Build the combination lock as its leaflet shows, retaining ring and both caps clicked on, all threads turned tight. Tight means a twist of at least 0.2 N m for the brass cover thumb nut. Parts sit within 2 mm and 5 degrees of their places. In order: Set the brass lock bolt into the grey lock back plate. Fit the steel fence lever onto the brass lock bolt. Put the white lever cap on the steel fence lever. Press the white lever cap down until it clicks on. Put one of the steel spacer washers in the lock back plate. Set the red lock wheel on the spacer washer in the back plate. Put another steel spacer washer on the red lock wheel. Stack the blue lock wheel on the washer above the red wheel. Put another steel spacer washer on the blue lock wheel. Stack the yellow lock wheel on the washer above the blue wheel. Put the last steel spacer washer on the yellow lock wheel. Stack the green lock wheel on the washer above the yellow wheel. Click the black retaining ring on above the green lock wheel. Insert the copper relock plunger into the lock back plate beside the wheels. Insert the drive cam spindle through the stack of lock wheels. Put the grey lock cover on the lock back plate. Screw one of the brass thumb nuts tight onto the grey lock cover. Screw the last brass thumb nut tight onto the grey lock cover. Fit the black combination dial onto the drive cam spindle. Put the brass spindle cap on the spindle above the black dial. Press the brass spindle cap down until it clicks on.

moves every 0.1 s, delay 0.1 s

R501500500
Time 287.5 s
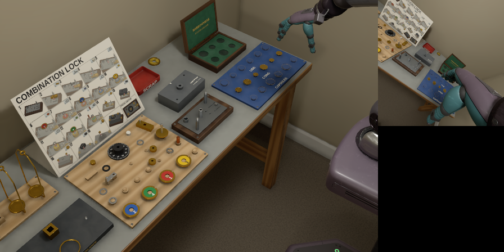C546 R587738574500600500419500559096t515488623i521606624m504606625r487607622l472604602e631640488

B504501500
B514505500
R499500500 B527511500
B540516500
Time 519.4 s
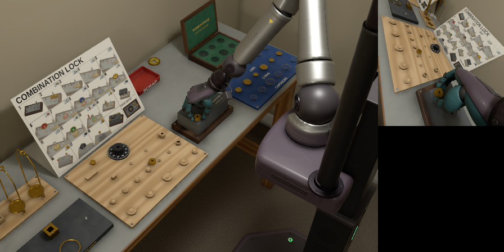C546 R509799553500600500400500499027t515526624i524567626m506567626r490542556l478542551e585674562

R501500499500499500500t500501500l501498505
R501500498500488500500r500499506l500499503
R501500498500473500500m500500499
R501500500500456500500r500500504l501498503
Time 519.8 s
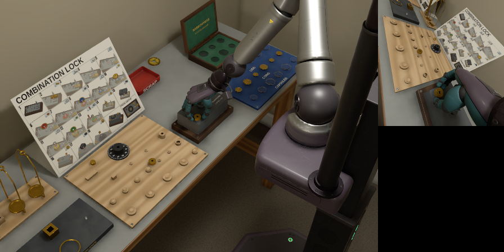C546 R509799552500600500400500495027t515526624i524568626m506568626r490541561l478540555e586675563

R501498503500445500500r500500502e557590534
R501498504500438501500r500500502
R501497503500435501500l500500501
R500498500499434501500
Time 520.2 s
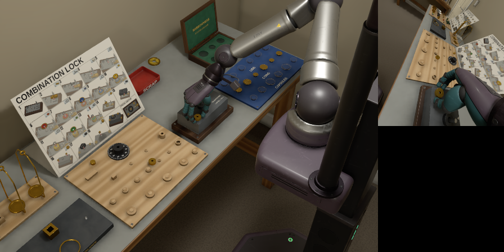C546 R509799553501600501418501443027t515526624i524568626m506568625r490540566l479538558e603700574

R500499499499433500500l500501501
R500500498499433499500
R500499498500433499500
R499499498500433499500
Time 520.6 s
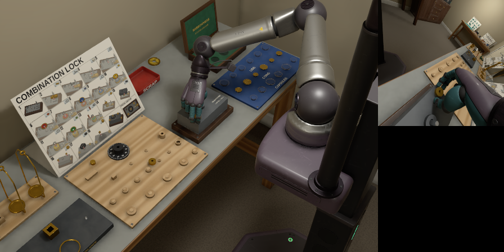C546 R509799553499600501481500402027t515526624i524568626m506568625r490540566l479539559e593715578

R499499498500433499500
R499499498500433499500
R499499498500434499500
R500499498500434499500e453494489
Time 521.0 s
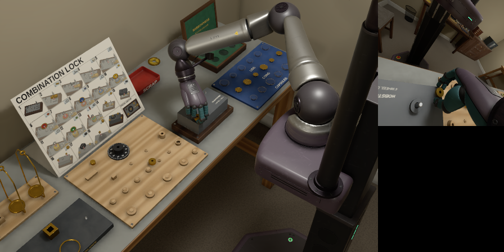C546 R509799553499600500554501416027t515526624i524568626m506568625r490540566l479539559e573717578

R500499498501433499500e457482486
R500499498501433499500e462474484
R500499498501433499500
R500499498501433499500
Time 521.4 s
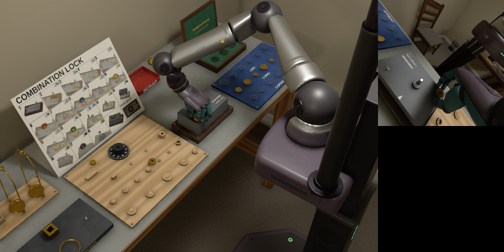C546 R509799553499600500597501477027t515526624i524568626m506568625r490540566l479539559e559712574

R501499498501434500500
R501499498501434500500e498479494
R501499499501434500500
R501499499500434500500
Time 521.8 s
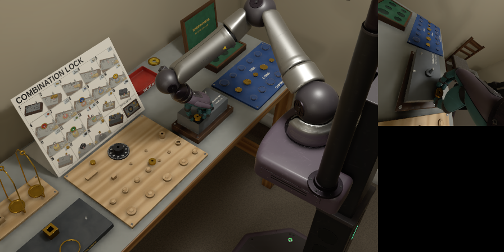C546 R509799553499600500586501551027t515526624i524568626m506568625r490540566l479539559e555704570

R501499499500434500500e519476498
R502499499501434500500
R501499499501434500500e536475501
R502499499501434500500
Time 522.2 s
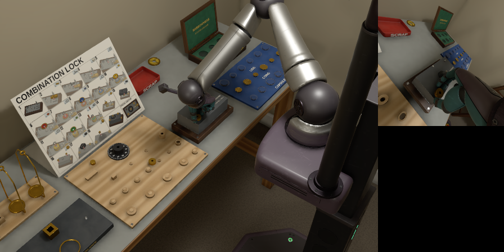C546 R508799553500600500526500596027t515526624i524568626m506568625r490540566l479539559e560696569

R502499499500434500500e552475500
R502499499500434500500
R502499499500434501500e558477495
R502499499500439501500
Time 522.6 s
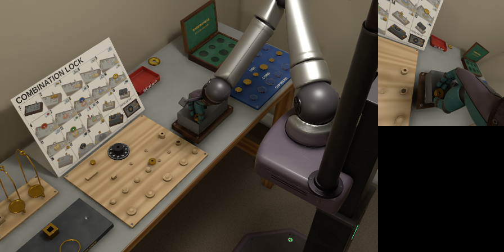C546 R508799553501600500452500588027t515526624i524568626m506568625r490540566l479539559e575687569

R503499499500446501500e540483491
R503499500500463500500
R502499500499480500500
hold
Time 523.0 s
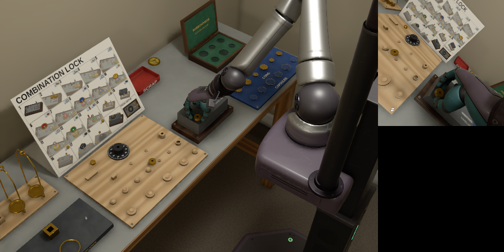C546 R509799552500600501409500542027t515526624i524568626m506568625r490540566l479539559e588681566

R501499500499498501500
R501499500
hold
hold
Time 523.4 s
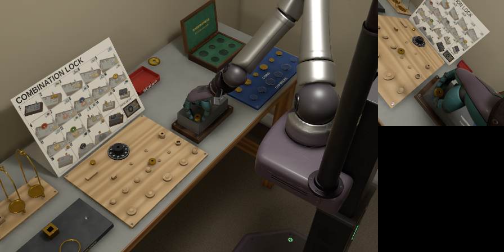C546 R509799553500600500407500536027t515526624i524568626m506568625r490540566l479539559e590680566

Rt500505500i500494500m500496500
hold
Rt500505500i500494500m500496500
Rt500499500i500499499m500495500
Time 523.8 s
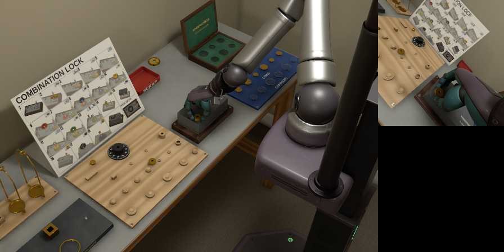C546 R509799553500600500407500536020t515529625i524564626m506565625r490540566l479539559e590680566

Rt500503499i499497499m500499500
Rt501510497i499494498m500497498r500500498l500500499
Rt501514496i499492498m500496497r500500497l501500497
Rt501512497i499493498r500500497
R500499500500506500500r500500497l501501497
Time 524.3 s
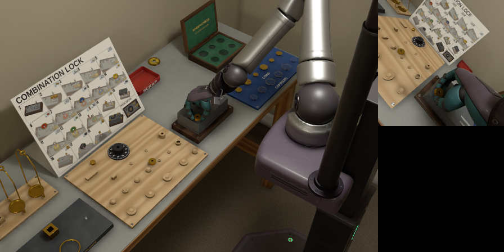C546 R509799553500600500407500536018t515530624i524563625m507564625r490540564l479539557e590680566

R500499499500519500500i498493498r500500497e493508505
R500499499500535500500t501512497m499495499r500500497l500500498
R500500500500550500500t502513496r500500497l500500498e468520511
R500500500501560500500t503515496i499493498m500494498l500500498
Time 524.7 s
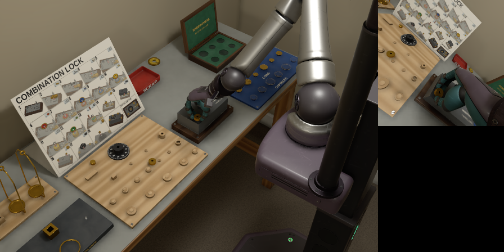C546 R509799552500600499418500558018t514530624i524562625m506564625r490540560l479540554e588682567

R500500500501564499500t503517495i499492498r500501497l500501498e445525507
R501500500501566499500l500501498
R501499499501566499500e446529501
R501499499501567499500t504518495m499494498r499501499l500501499
